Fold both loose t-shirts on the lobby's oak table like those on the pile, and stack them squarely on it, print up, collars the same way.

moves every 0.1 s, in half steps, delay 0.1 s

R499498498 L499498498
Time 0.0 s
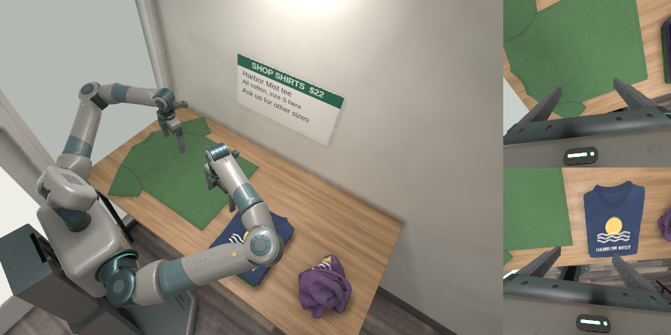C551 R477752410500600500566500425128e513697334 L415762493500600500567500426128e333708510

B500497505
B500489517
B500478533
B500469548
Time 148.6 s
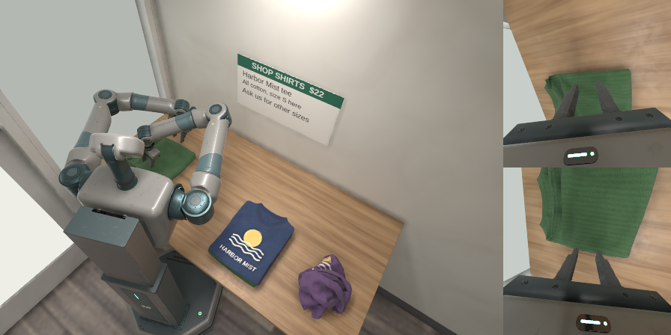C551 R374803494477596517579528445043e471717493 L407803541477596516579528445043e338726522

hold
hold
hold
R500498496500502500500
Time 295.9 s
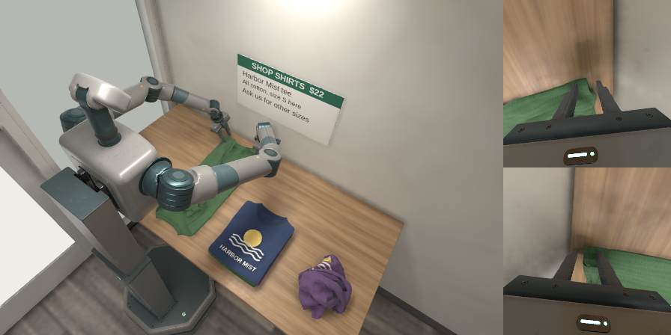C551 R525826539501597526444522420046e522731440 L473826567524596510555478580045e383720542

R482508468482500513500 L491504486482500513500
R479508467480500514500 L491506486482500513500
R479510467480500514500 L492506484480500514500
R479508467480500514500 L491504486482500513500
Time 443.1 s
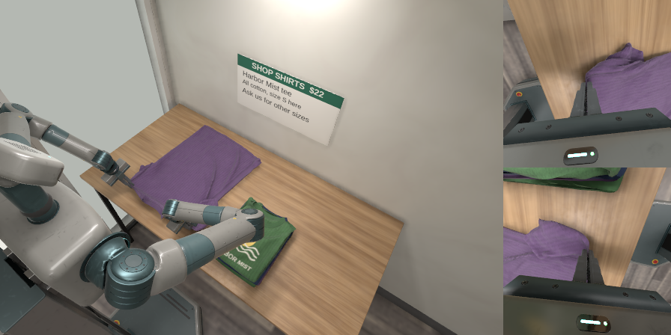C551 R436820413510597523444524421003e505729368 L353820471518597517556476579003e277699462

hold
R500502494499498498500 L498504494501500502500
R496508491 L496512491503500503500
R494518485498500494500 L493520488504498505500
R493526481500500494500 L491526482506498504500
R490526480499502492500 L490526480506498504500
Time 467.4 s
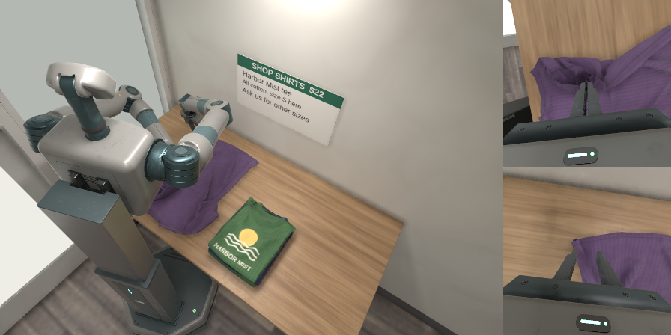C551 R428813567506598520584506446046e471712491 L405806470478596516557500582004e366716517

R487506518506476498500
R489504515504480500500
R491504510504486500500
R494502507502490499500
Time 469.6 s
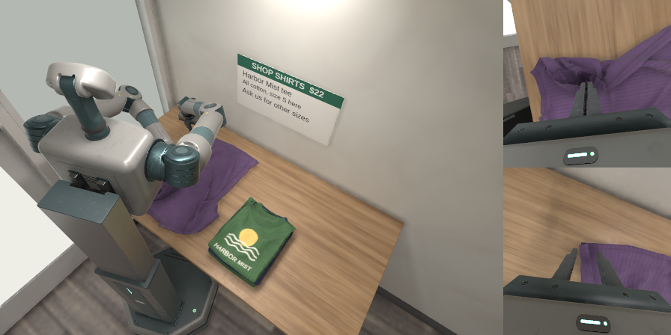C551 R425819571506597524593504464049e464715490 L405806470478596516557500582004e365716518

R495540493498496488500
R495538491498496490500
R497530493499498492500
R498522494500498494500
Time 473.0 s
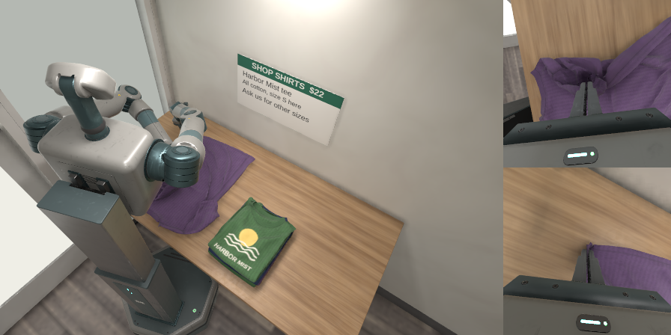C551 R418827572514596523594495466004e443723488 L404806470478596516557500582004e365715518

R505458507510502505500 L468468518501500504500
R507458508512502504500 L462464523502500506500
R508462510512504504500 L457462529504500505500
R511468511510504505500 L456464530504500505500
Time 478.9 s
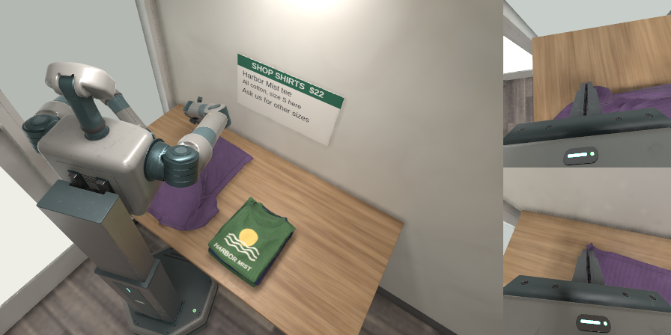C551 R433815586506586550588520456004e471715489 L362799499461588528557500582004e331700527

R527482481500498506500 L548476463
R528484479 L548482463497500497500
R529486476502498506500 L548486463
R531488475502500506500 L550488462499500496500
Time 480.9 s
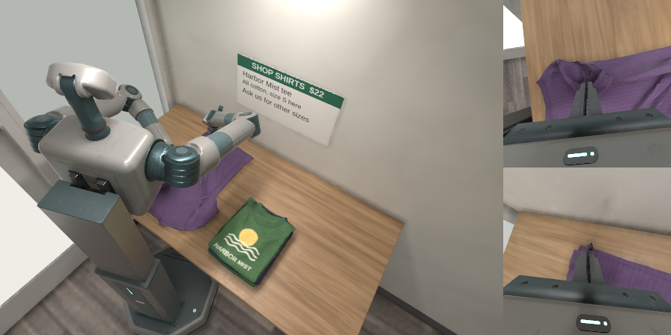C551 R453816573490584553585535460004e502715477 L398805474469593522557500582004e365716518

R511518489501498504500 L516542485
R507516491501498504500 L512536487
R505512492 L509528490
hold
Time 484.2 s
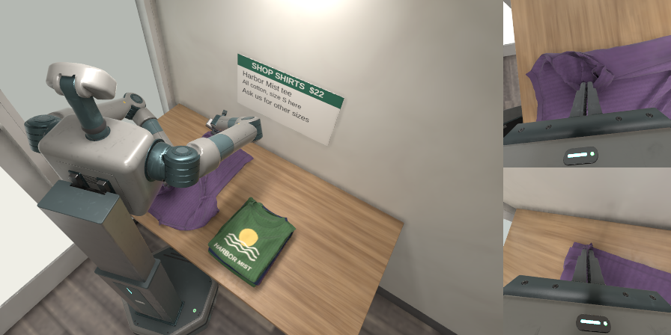C551 R456821571485583553584539462004e504718475 L402816471469593521557500582004e369723513

R516512479500498504500 L511528489
R513510482500498504500 L509524490
R510508486 L506520493
hold
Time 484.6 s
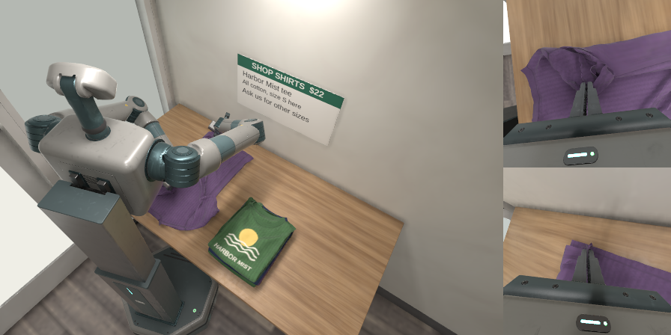C551 R458823568483583553583541463004e507719472 L404821469469593521557500582004e371726511

hold
hold
R497498497
hold
hold
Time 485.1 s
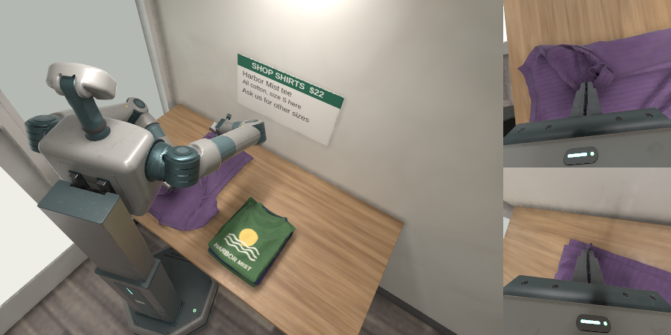C551 R459824567482583553583542463004e508719472 L405822469469593521557500582004e371727510

R497496497500500500510 L499498498500500500512
R499494496500500500522 L499498498500500500528
R500492496
R502490495 L499496496
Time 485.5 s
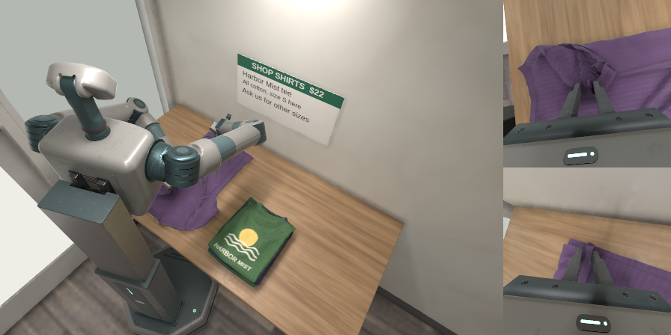C551 R459824567482583553583542463026e508719471 L405822469469593521557500582032e371727510

R503484492 L500490496
R502478489 L504482494500500500503
R504468483499502498500 L506470493
R507462478499502496504 L509460490499500498500
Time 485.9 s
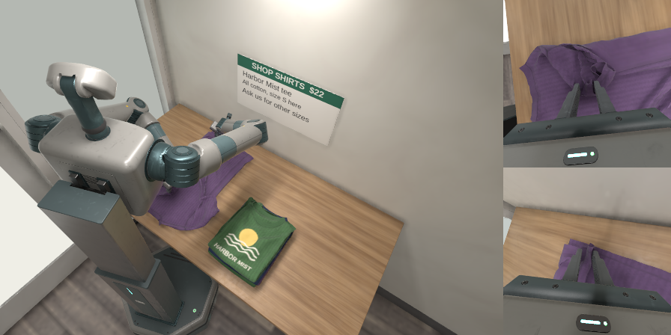C551 R460821566482583553583542463026e510718471 L405821468469593521557500582035e371727510

R508458476499502496500 L511454489
R509458473496502495500 L513452489499500496500
R515460471495502493500 L515454488499502496500
R518460468493504492505e521460499 L520456484496504495504
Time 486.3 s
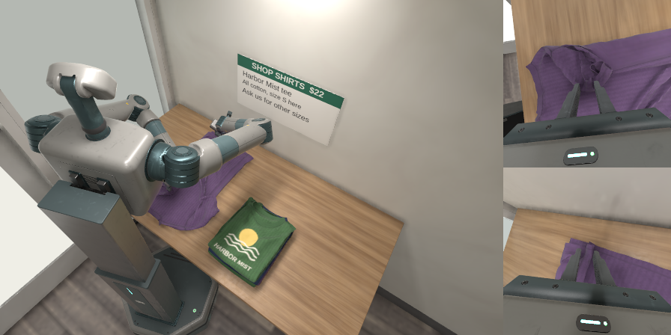C551 R462815563484584552583540461030e514714469 L407814467470593521557500582035e373724511

R528462462490504491500 L523456483495506493500
R535462457486506490500 L529456481495508491504
R541464450482508487500 L533456479492512490500
R546462446481508488505 L535456478491514488500
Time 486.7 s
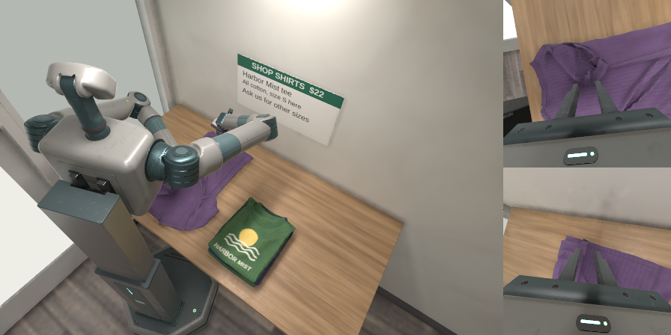C551 R467810557490587548584533457035e519708468 L412807464475595519560500580040e375720512

R548464446480508486500 L536456478489514487500
R546468446478508487500 L535458480489514487503
R544470451480506486500 L532464482489514489500
R538474458481506488505 L528468483492512490500
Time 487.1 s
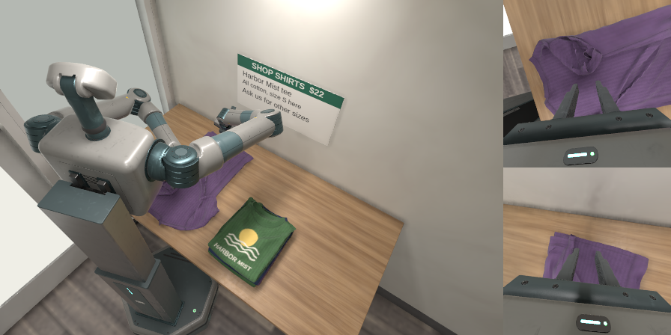C551 R474805550497592540584524451040e523700466 L417801462482597516565500576043e376716513

R528480466486504490500 L520476486493510492500
R521484475489504493500 L515482488496508495500
hold
L503494497499502498500
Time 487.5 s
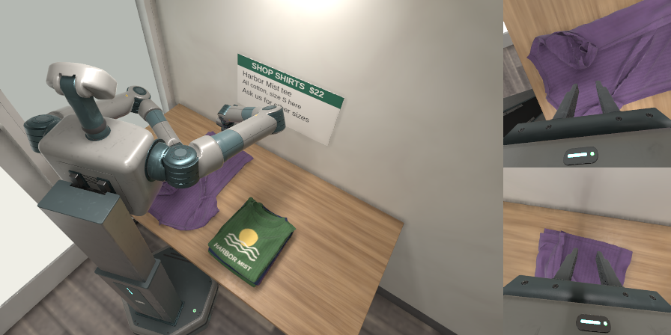C551 R480801544504595531583514447045e525695466 L421797459487598513570500571043e377714514

hold
hold
hold
hold
hold
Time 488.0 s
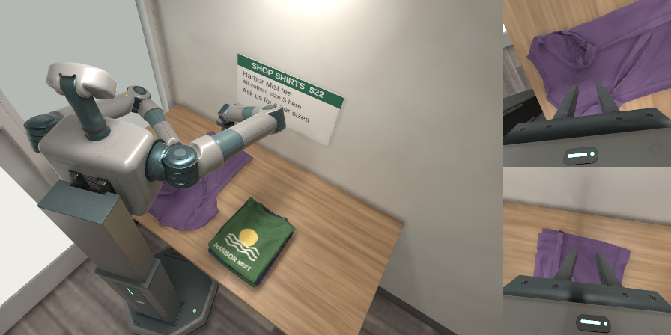C551 R480801544504595530583514446045e525695466 L422796459488598512570500571043e377713514

R500500496 L501500497
R504502494 L505502496499502498500
R511506489 L512504493499504498500
R518508485498500501500 L520508490497508499500
R525512480 L529510487497510497500
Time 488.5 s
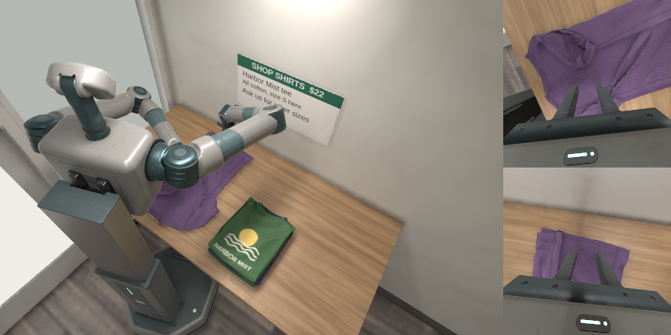C551 R481802543504595530583514446045e525695465 L423797459488599512571500570043e377713514

R529516476 L537514484497512497500
R534520472496500500500 L543516484497512497500
R539522468 L549518482496514495500
R543522467496500500500e516506481 L555518481496516495500
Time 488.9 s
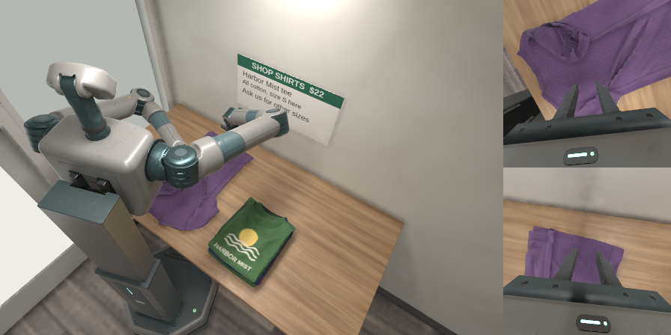C551 R487805539504596529583513446045e528696462 L430799457490599511576500565043e381715511

R545524466496500500500e518506478 L559520480493516494500
R547524465e518504478 L562522479493518494500
R547524465496500501497 L564524478493518494500
R545524466496500501500 L564524478494518496500
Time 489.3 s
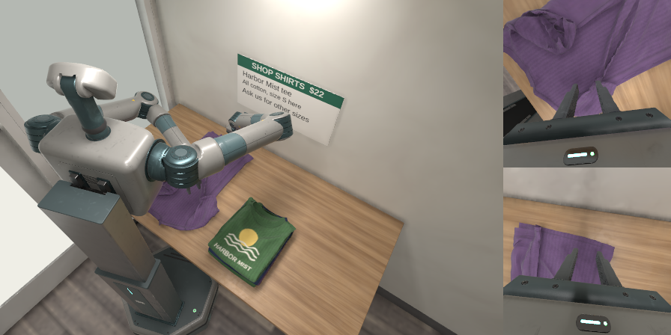C551 R494809534504596527583512446045e531697458 L439803454494599508581500558043e386716508

R545524466 L564522478494518496500
R540522470496500500500 L564522478494518496500
R538520471 L562522477493518494500
R531516475 L558522478493518494500
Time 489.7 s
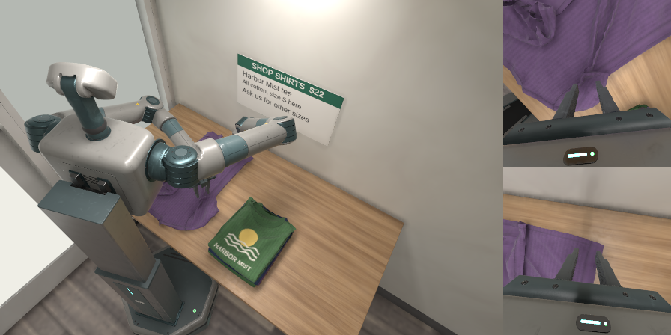C551 R501813530503597525583511445042e535698454 L449806451496600506586501551043e392718503

R526514477498502501500 L554520480493516494500
R519510482 L551518481494514496500
R512506487 L547516484497514497500e519524471
R506502493 L541512484497512497500e513532472
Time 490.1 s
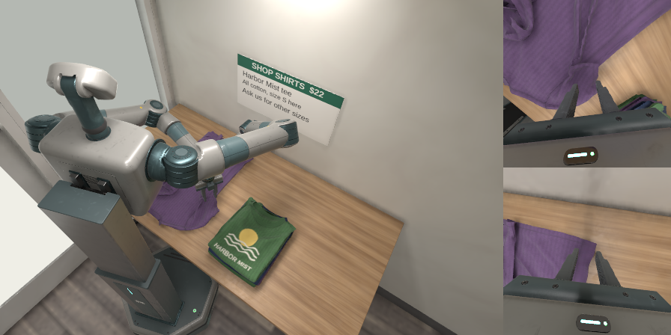C551 R506816526503597524583511445042e537699451 L459810448498600502591501542043e397720499

L534510487497510497500e508532476
R499498498 L524506491e504522483
L516504492497504499500
L509502495499502498500
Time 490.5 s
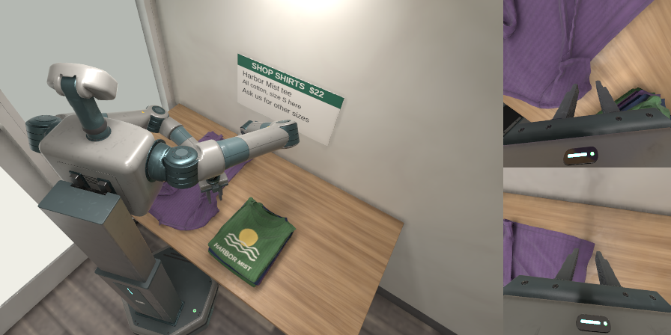C551 R507816526503597523583511445042e537699450 L465812446500600500593500537043e399724495

L503500497
hold
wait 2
R497502499 L497504499498500501500
R499508496 L497512499496500501500
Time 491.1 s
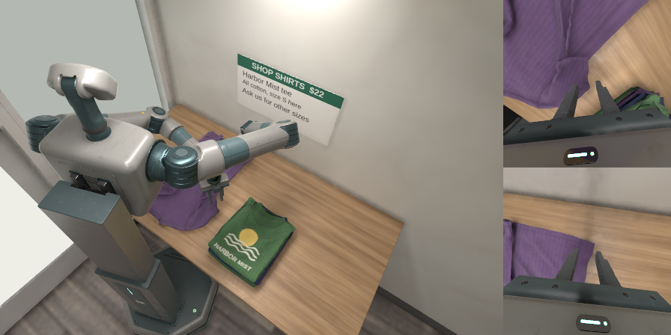C551 R507816526503597523583511445042e537699450 L466813446500600500593500536043e399725494

R500516496498500501500 L497526497492500501500
R502524495 L497536497490500502500
R502532495 L496544495485502501500
R504536494 L497548497484500504500
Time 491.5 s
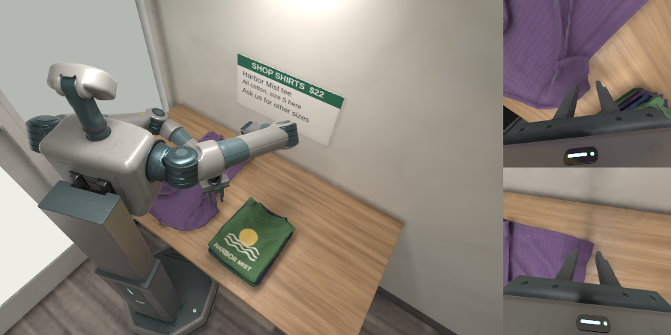C551 R507819526503597523583511445042e537700451 L466816445499600496593502536043e398727493

R504536494498500501500 L497550497484500502500
R504532494 L497548497486500503500
R504526494 L497538497487500500500
R500520496 L497528497
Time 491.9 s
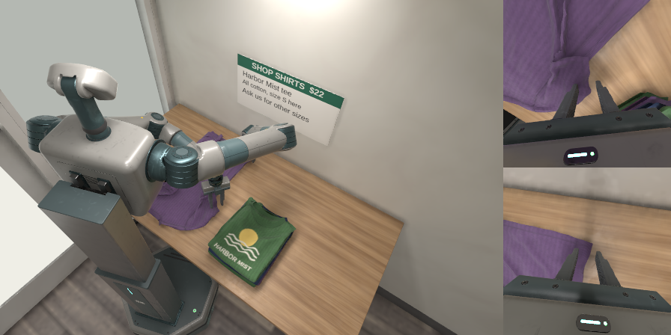C551 R508825525502598522583510445042e535704451 L466824445497599488593507536043e396732492

R501510497 L497516499496500500500
R497504499500500500496 L497508497498502501495
R496500500 L495502498
R492498501500500500495 L490500495500500500494
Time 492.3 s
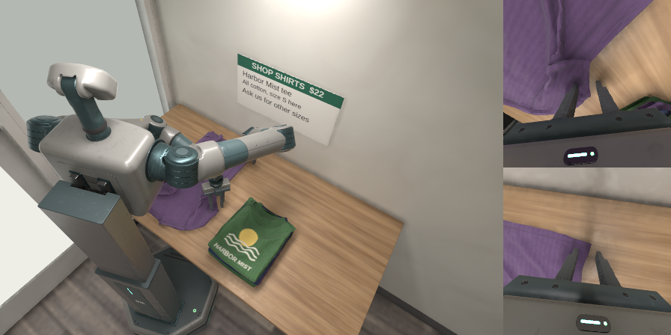C551 R509827525502598522582510444039e534706451 L465828445497599484593508535040e395735491

R491498504 L490500495
R491498504500500500495 L488500496500500500495
R489498504 L490500495
R492498501500500500496 L490500495500500500494
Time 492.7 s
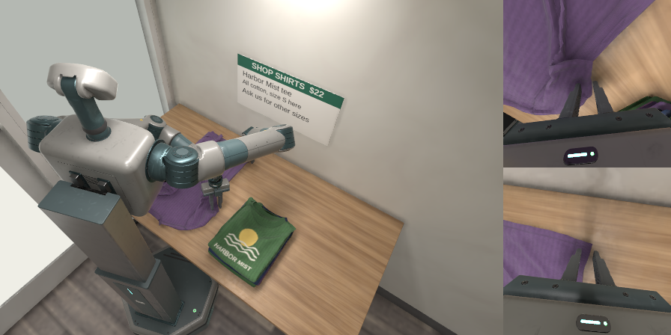C551 R508827525502598522582511444029e534706452 L464828444497599484593509535029e394735491

R490498502 L490500495
R492498501500500500496 L490500497500500500496
R493498503 L490500497
R493498503500500500493 L490500497500500500496
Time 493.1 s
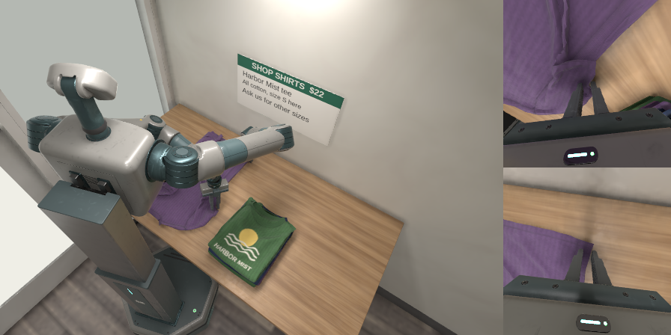C551 R507828526502598521583511445021e533706453 L463828444497599484593509535019e393735491

R493498503 L490500497
R493498503499500498497 L490502497500500500495
L490502497
R493500503502500499494 L490502497500500500495
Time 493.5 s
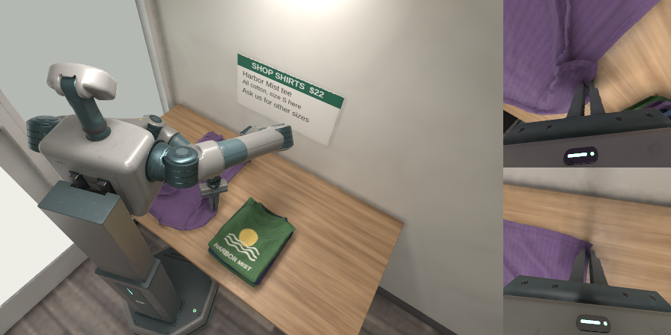C551 R506828526502598521583511445011e533706453 L462828444497599484593509535011e393735492

R493500503502500499495 L490502497500500500495
R492500501
hold
hold
